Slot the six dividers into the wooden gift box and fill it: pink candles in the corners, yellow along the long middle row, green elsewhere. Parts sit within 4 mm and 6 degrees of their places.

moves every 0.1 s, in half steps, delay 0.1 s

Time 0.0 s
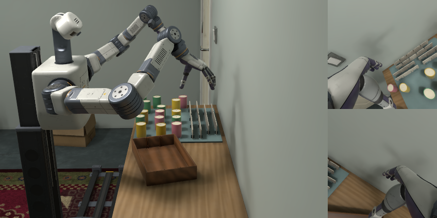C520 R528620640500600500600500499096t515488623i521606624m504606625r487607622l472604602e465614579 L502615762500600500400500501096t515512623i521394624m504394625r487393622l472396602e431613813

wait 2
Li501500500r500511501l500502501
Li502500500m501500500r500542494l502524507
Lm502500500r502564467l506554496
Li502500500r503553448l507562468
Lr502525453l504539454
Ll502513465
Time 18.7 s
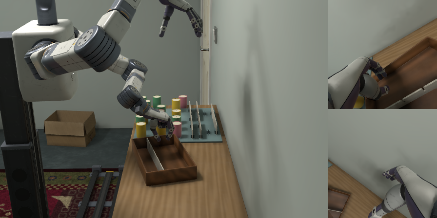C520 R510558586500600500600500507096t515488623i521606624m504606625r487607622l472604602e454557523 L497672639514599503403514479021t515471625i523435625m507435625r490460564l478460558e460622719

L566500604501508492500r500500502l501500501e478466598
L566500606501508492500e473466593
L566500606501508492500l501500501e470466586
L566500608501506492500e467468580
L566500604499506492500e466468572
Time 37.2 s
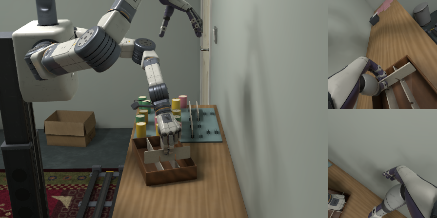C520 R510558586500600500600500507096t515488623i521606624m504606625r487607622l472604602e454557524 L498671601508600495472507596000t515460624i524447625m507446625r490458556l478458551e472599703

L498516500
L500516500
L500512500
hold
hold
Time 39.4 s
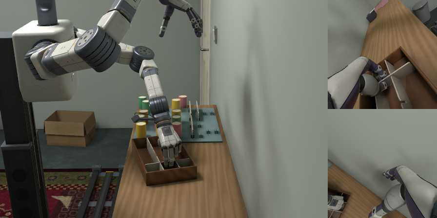C520 R510558586500600500600500507096t515488623i521606624m504606625r487607622l472604602e454557524 L498683601508600495472507596002t515462624i524445626m506445625r490457556l478458551e470607701

L500468502t500510500i500489500m500491500r500500504l501502505e507476507
L506436515500494500500t500507500i500493500r500501505l500501503
L511418534500488502500r500501503l501502506
L518432564500476502500r500503504
L526460591499466504500
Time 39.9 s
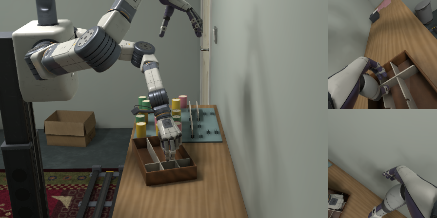C520 R510558586500600500600500507096t515488623i521606624m504606625r487607622l472604602e454557524 L499672605508600495467507594021t515471624i524435626m506435625r490458561l478460556e471600709

L531486608499460504500r500502503
L533496611499458504500r500500502l500500502e474502587
L531500610501458504500
L531500608501460504500r500499501
L531500610501460504500r500499501
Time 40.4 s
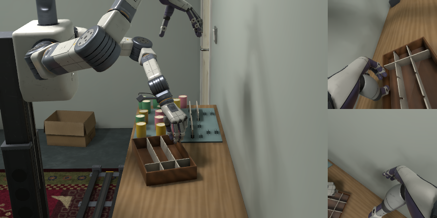C520 R510558586500600500600500507096t515488623i521606624m504606625r487607622l472604602e454557523 L506669629506600497438506578022t515471624i524435626m506435625r490460565l478461560e465601729

L531502610500460502500
L533502611500458502500r500500501e463500565
L531502610499458504500e464496559
L533500611501458504500e465492555
L531500610501460504500e466492549
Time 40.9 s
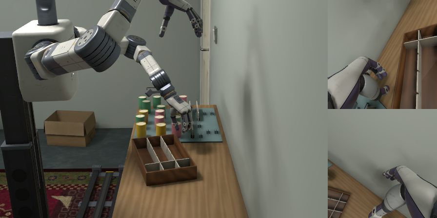C520 R510558586500600500600500507096t515488623i521606624m504606625r487607622l472604602e454557524 L514669655504600498416504554022t515471624i524435626m506435625r490460566l478461560e457601744

L533500611502460502500
L533502611502458502500
L531506608499460504500
L530512606499460504500
L530522602499462504500e476500524
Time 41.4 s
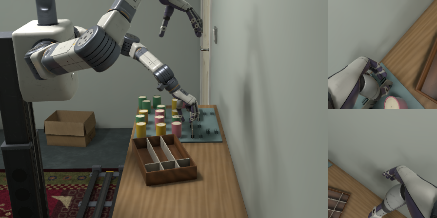C520 R510558586500600500600500507096t515488623i521606624m504606625r487607622l472604602e454557523 L521669681502600499403502524022t515471624i524435626m506435625r490460566l478461560e448600754

L526534591502466502500
L521536570502474500500
L513532547502482500500
L507520521
L503508509
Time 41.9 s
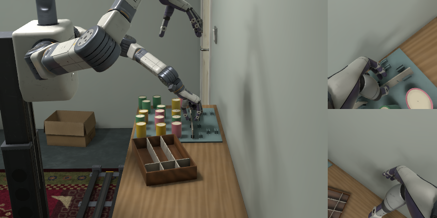C520 R510558586500600500600500507096t515488623i521606624m504606625r487607622l472604602e454557523 L526676698500600500400500501022t515471624i524435626m506435625r490460566l478461560e446602756

L500500500500500500500
hold
hold
L500510500t500496500i500506500m500504500
L500522500
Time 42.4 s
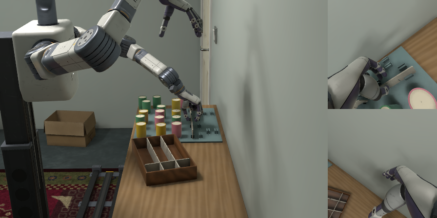C520 R510558586500600500600500507096t515488623i521606624m504606625r487607622l472604602e454557523 L526677699500600500400500501020t515471624i524436626m506436625r490460566l478461560e446603756

L498532500i500506499m500504500
L498530500t500497500i500506499m500505500
L500520500t500497500i500505500
Lt500497500m500505500
Lt500497500i500504500m500505500
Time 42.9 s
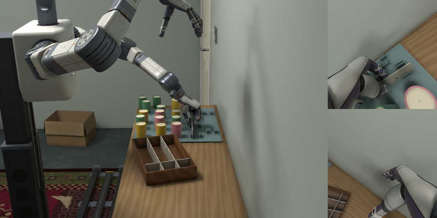C520 R510558586500600500600500507096t515488623i521606624m504606625r487607622l472604602e454557523 L526682699500600500400500501007t515465624i524445626m506443625r490460566l478461560e446605755

Lt500496500i500505500m500505500
Lm500505500
Lt500496500i499501500
L498494498t500498499i499503499m500501499
L498484498t500493498i498505498m500503498r500500498l501500498
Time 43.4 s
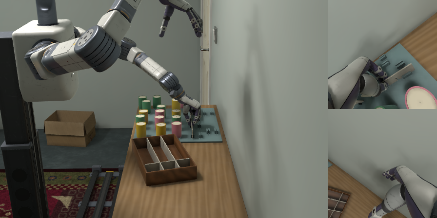C520 R510558586500600500600500507096t515488623i521606624m504606625r487607622l472604602e454557523 L526682699500600500400500501001t515463625i524447626m507447626r490460566l478461560e446605755

L500466500t501489496i498507497m499505497r500500497
L500450502t501488496i498508497m499506497l501499497e500472510
L500442500t501488496m499506497r500500497e500468512
L498448500r500500497l501500497e500470510
L500466500l501500498
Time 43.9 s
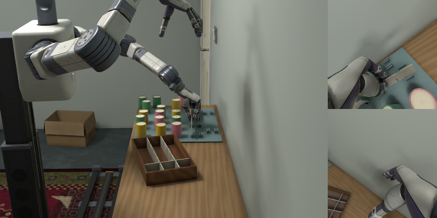C520 R510558586500600500600500507096t515488623i521606624m504606625r487607622l472604602e454557523 L526672699500600500400500501000t515462624i524449626m506448625r490460562l479460556e445600757

Lr500500497l500500498
Ll500500498
hold
Lr500499497l500499498
L498492498
L497478493500502500500
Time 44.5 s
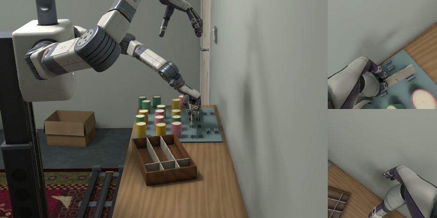C520 R510558586500600500600500507096t515488623i521606624m504606625r487607622l472604602e454557523 L526670699500600500400500501000t515462624i524449626m506448625r490459558l478460553e445599757

L490470474500512500500r500499499l500499498
L480476446500524500500
L471486418498536500500
L467494406498540500500r499499499
L463500401498542502500e526496476
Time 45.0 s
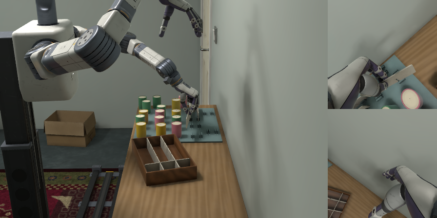C520 R510558586500600500600500507096t515488623i521606624m504606625r487607622l472604602e454557523 L521665686500600499402500520000t515462624i524449626m506448625r490458557l478459551e447598756

L463502403498542502500
L465500403498544500500
L465500403498542500500
L465498403498542500500
L463498401498542502500
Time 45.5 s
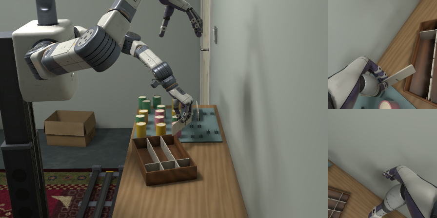C520 R510558586500600500600500507096t515488623i521606624m504606625r487607622l472604602e454557524 L512665663499600498415500552000t515462624i524449626m506448625r490458556l478459551e454598748

L465500403498542500500e536496453
L465500403498542500500
L465500405498542500500
L465500405498542502500
L465502405498542502500
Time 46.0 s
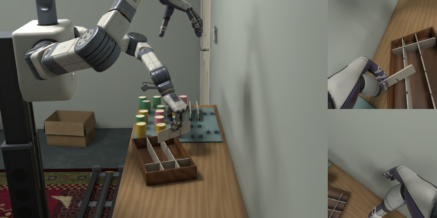C520 R510558586500600500600500507096t515488623i521606624m504606625r487607622l472604602e454557523 L504665640499600498437501578000t515462624i524449626m506448625r490458556l478459551e462598736

L465502405498542500500e533498434
L466506407498540500500e531496430
L468510412498538500500
L472512425498534502500
L479512444498526500500
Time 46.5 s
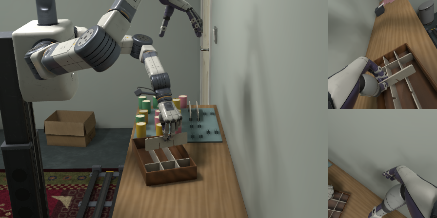C520 R510558586500600500600500507096t515488623i521606624m504606625r487607622l472604602e454557523 L496667619497600497465502594000t515462624i524449626m506448625r490458556l478459551e469598720

L487510466500516500500
L494506485500506500500
hold
L500500500
hold
L500502500
